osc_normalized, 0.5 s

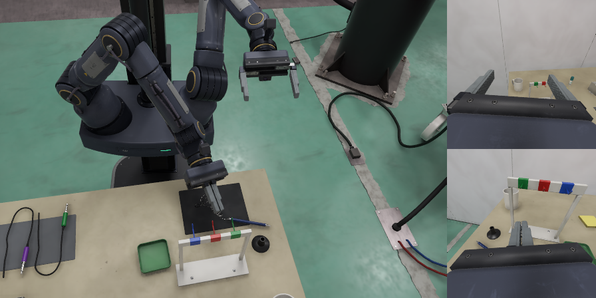R 488 210 143, 90 31 -30, 36 -93 11, 2. L 327 333 412, 100 0 -9, 0 -100 -8, 110. Camera 954 116 1054, -58 11 -80, 8 99 8

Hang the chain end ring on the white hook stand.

[0.079, 0.130, 0.287, 0.237, -0.327, -0.283, 0.95, 0.000, 0.000, 0.000, 0.000, 0.000, 0.000, -1.00]
